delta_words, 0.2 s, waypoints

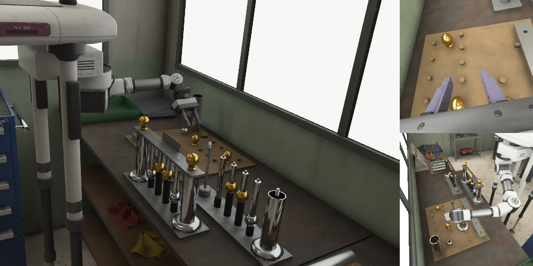R 27 606 1680, 45 70 -55, -78 0 -63, 50. Base. Camera 1563, 3 36 93, 100 -9 0

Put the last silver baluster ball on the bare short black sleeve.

R left 20 down 31 away 97 ccw 13 B500501500
